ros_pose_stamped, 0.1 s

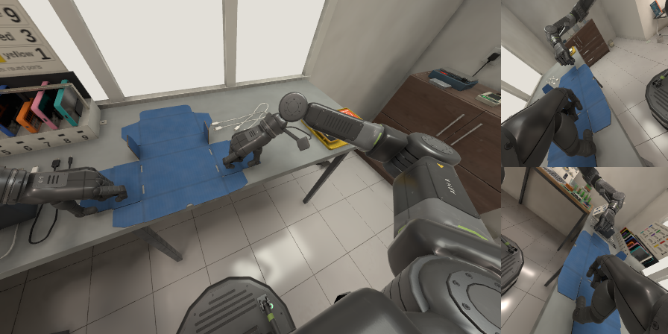R 467 -166 41, 2 18 -98, 2 98 18, 26, tips 17 19 106, 16 75 108, 6 44 75, -10 40 66, -22 39 60. L 462 174 41, 2 -18 -98, -4 98 -18, 26, tips 16 -19 106, 16 -75 107, 6 -44 74, -10 -40 66, -21 -39 60. Base. Head -24 40. Camera 184 -35 447, 53 -31 -79, -40 -91 9
right_pose: {position: {x: 0.4673, y: -0.1656, z: 0.0410}, orientation: {x: 0.010, y: 0.996, z: 0.088, w: 0.008}}
right_gripper: {position: 0.0259}
right_thumb: {thumb_x: 0.0167, thumb_y: 0.0186, thumb_z: 0.1060}
right_index: {index_x: 0.0161, index_y: 0.0754, index_z: 0.1080}
right_middle: {middle_x: 0.0062, middle_y: 0.0436, middle_z: 0.0747}
right_ring: {ring_x: -0.0096, ring_y: 0.0401, ring_z: 0.0665}
right_little: {little_x: -0.0217, little_y: 0.0395, little_z: 0.0598}
left_pose: {position: {x: 0.4623, y: 0.1735, z: 0.0408}, orientation: {x: -0.021, y: 0.996, z: -0.092, w: 0.006}}
left_gripper: {position: 0.0258}
left_thumb: {thumb_x: 0.0160, thumb_y: -0.0186, thumb_z: 0.1063}
left_index: {index_x: 0.0163, index_y: -0.0750, index_z: 0.1074}
left_middle: {middle_x: 0.0062, middle_y: -0.0438, middle_z: 0.0743}
left_ring: {ring_x: -0.0100, ring_y: -0.0399, ring_z: 0.0657}
left_little: {little_x: -0.0210, little_y: -0.0385, little_z: 0.0599}
base: {forward: 0.0000, left: 0.0000, turn_left: 0.000}
head: {pan: -0.420, tilt: 0.699}

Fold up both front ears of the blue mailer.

right_pose: {position: {x: 0.4534, y: -0.1659, z: 0.0179}, orientation: {x: -0.007, y: 0.996, z: 0.086, w: 0.000}}
right_gripper: {position: 0.0261}
right_thumb: {thumb_x: 0.0166, thumb_y: 0.0185, thumb_z: 0.1058}
right_index: {index_x: 0.0160, index_y: 0.0753, index_z: 0.1080}
right_middle: {middle_x: 0.0063, middle_y: 0.0435, middle_z: 0.0746}
right_ring: {ring_x: -0.0097, ring_y: 0.0402, ring_z: 0.0658}
right_little: {little_x: -0.0215, little_y: 0.0388, little_z: 0.0602}
left_pose: {position: {x: 0.4485, y: 0.1733, z: 0.0168}, orientation: {x: -0.004, y: 0.996, z: -0.090, w: 0.000}}
left_thumb: {thumb_x: 0.0161, thumb_y: -0.0186, thumb_z: 0.1063}
left_index: {index_x: 0.0160, index_y: -0.0754, index_z: 0.1072}
left_middle: {middle_x: 0.0063, middle_y: -0.0436, middle_z: 0.0749}
left_ring: {ring_x: -0.0101, ring_y: -0.0400, ring_z: 0.0659}
left_little: {little_x: -0.0210, little_y: -0.0384, little_z: 0.0602}
